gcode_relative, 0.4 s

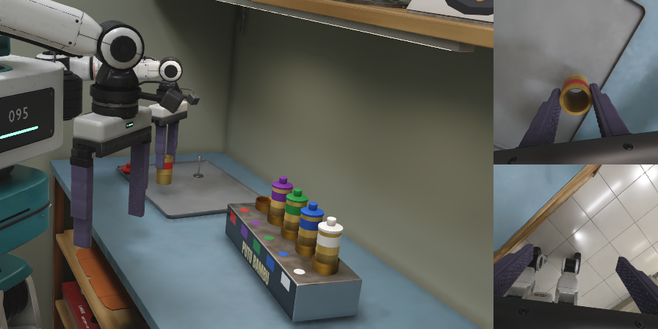R 423 -121 261, 0 0 -100, 0 -100 0, 128. L 94 644 99, 0 0 -100, -6 -100 0, 44. Base. Camera 911 -870 637, -34 89 -29, 92 38 9

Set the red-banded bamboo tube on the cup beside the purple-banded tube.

T2 G91 G1 X85.0 Y-32.2 Z22.5 A0.0 B0.0 C0.0 S34.0
